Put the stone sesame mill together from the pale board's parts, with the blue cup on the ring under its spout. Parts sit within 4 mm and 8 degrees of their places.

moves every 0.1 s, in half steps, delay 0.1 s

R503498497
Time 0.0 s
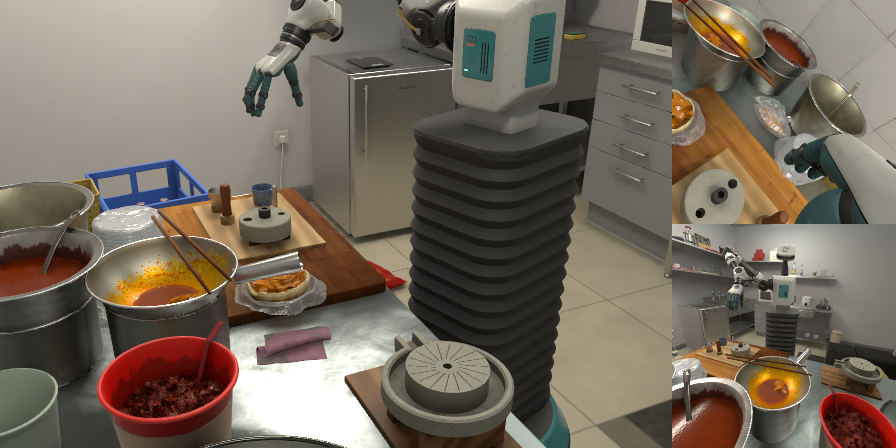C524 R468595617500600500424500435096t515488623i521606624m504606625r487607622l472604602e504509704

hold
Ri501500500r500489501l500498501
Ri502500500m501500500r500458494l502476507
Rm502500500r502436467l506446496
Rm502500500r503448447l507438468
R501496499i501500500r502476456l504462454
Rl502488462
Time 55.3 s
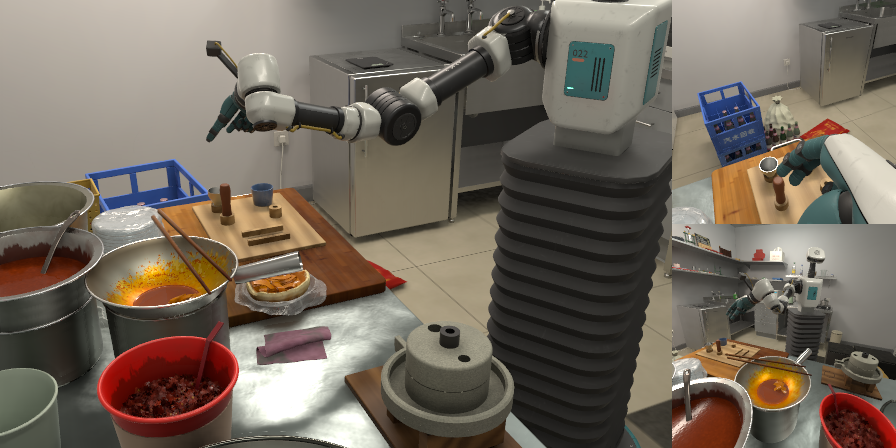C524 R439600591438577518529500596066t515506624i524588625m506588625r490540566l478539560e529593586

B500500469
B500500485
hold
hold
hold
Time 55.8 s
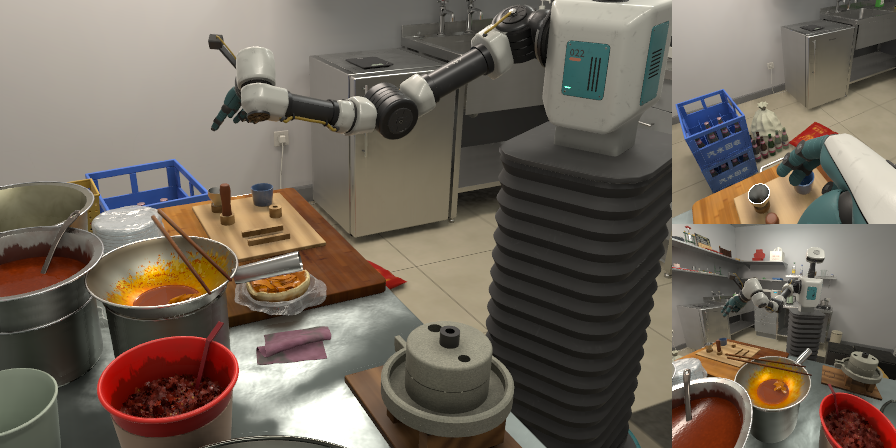C524 R439600605440577523536500593066t515506624i524588625m506588625r490540566l478539560e529592596

hold
hold
R501520524500492500500
R498544547500482500500
R496566571500474500500
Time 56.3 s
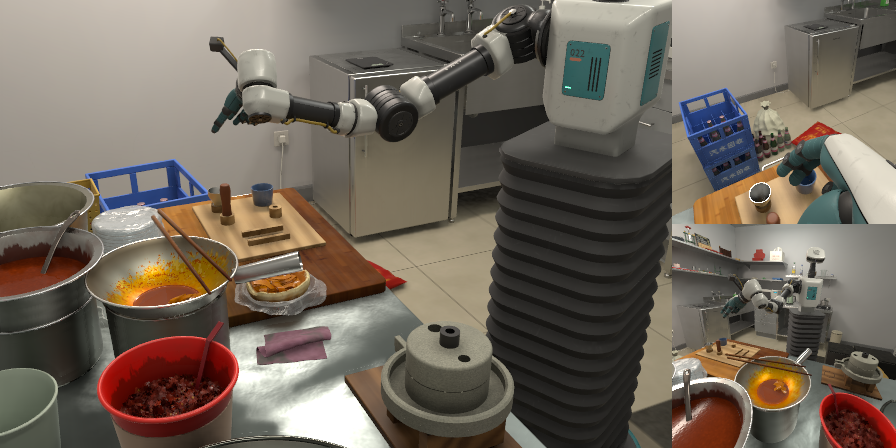C524 R439603608439577521533500594066t515506624i524588625m506588625r490540566l478539560e529594597

R493572579500468500500
R495576583500468500500
R495576581500468500500
R493576579500468500500
R493576579500468500500
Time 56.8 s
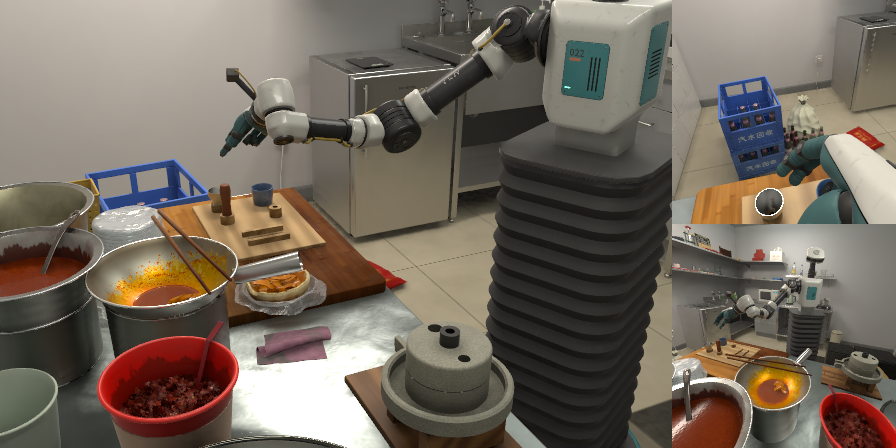C524 R436623627436577504506500600066t515506624i524588625m506588625r490540566l478539560e535610627

R493574579499468501500
R496572576500468500500
R496560565500474500500
R498544547500482500500
R500522525500490500500
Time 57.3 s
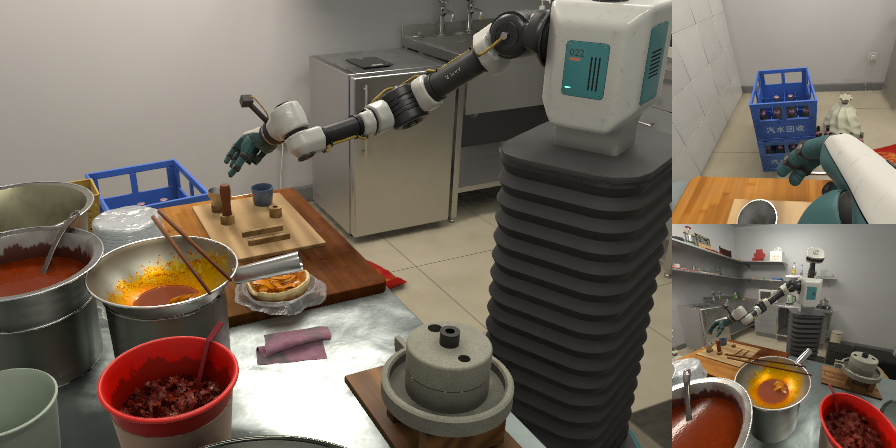C524 R434641645437577487481500598066t515506624i524588625m506588625r490540566l478539560e543607658

hold
hold
hold
hold
hold
hold
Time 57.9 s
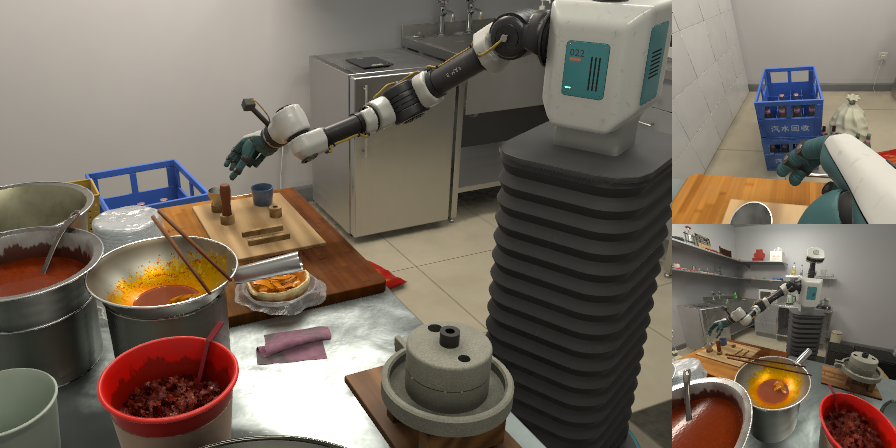C524 R434643647437577486478500598066t515506624i524588625m506588625r490540566l478539560e544605662

R499498499
hold
R501498499
hold
hold
hold
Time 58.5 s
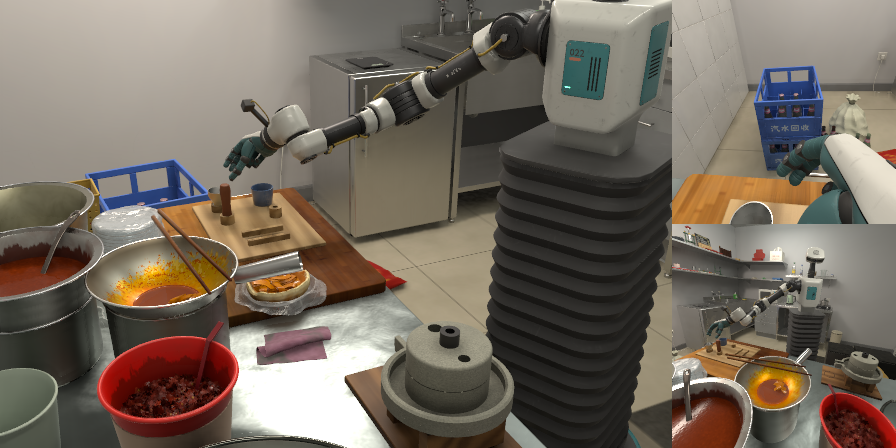C524 R434643647437577486478500598066t515506624i524588625m506588625r490540566l478539560e544605661

R487512496t500504500i499499500m500499500
R475528494t500509500i499497500m500496500r500500498l500500498
R469540491t500504500i500499500m500499500r500500499l501500500
R472536491t500498500i500499500m500499500
R482528493r500500501l500500501
R487522496
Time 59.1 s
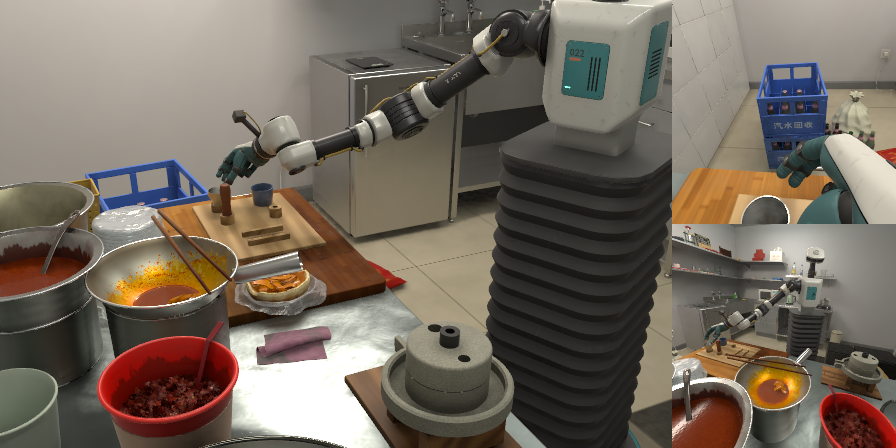C524 R428651646438577485478500598059t515511624i524586626m506586625r490540565l479539559e542611649

R492518497
R492518497
R497510497
R501502499
hold
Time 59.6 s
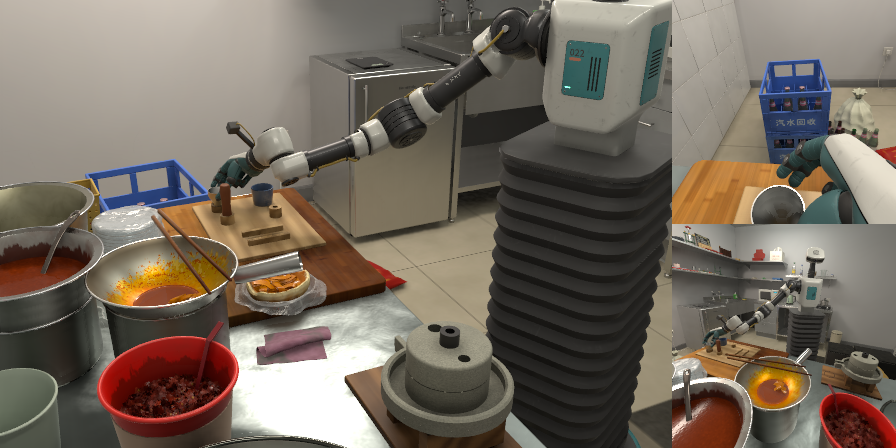C524 R425656644438577485478500597062t515508624i524586625m506585625r490540566l478539560e540613641

hold
hold
hold
R503494500
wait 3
Rt500506500i500495500m500495500
hold
Rt500506500i500495500m500495500
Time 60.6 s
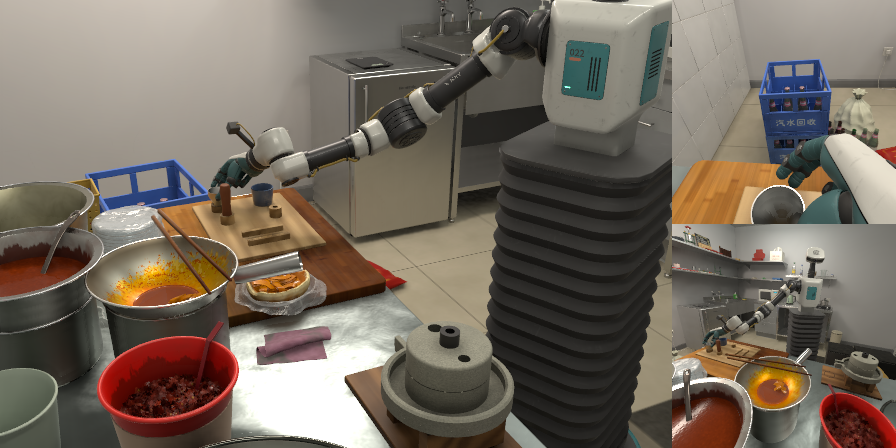C524 R425656645437577486478500598055t515512624i524582626m506582625r490540566l478539560e540612642

Rt500504500i500495500m500495500
Rt500504500i500495500m500495500
Rt500504500i500495500m500495500
Rt500504500i500495500m500495500
Rt500499500i500495500m500500499
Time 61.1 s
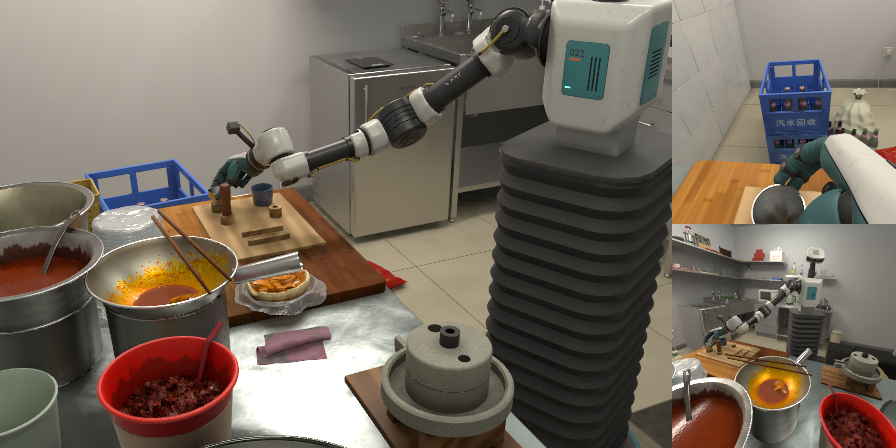C524 R425656645437577486478500598045t515516624i524576626m506576625r490540566l478539560e540612642

Rt500503500i500499500m500499500
Rt501508499i500498499m500497499r500500497l501500497
Rt501509499
Ri500497499m500496499r500500497
Rr500500497l500500498
Ri499496500r500500497l500500498
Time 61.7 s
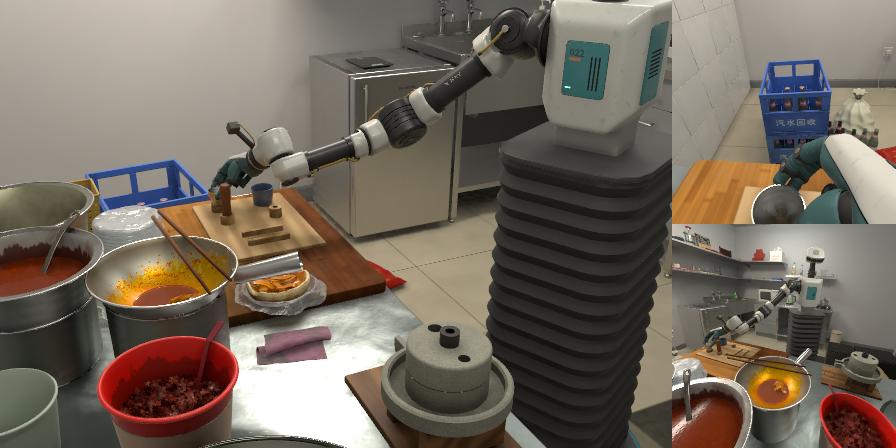C524 R425656645437577486478500598044t515516624i524575625m506576625r490540563l479539557e540612642

Rl500500498
R504490499r500500497l501501498
R504466499
R504440499r500501498l500501498
R506422494501498501500
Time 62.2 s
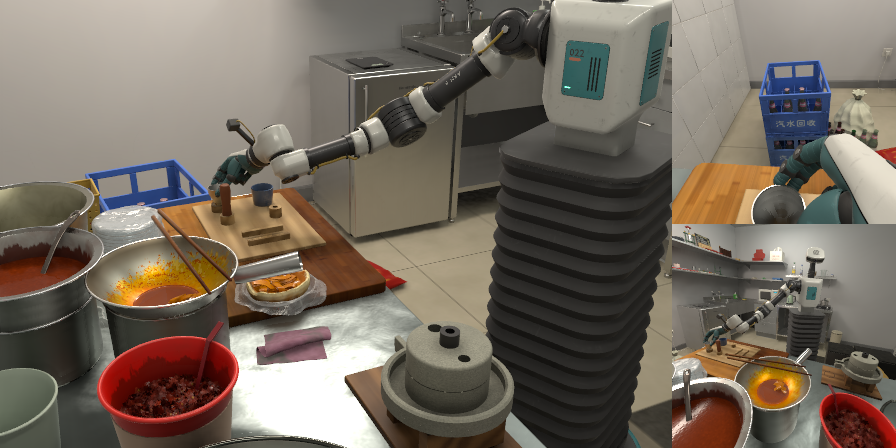C524 R425652645437577486478500598044t515516624i523575626m506576625r490540559l479540554e540612643

R510420487500496500500
R515416469500488500500t500507499r499501499l500501499
R522412451500482500500
R526412435500476500500
R529412427500474500500
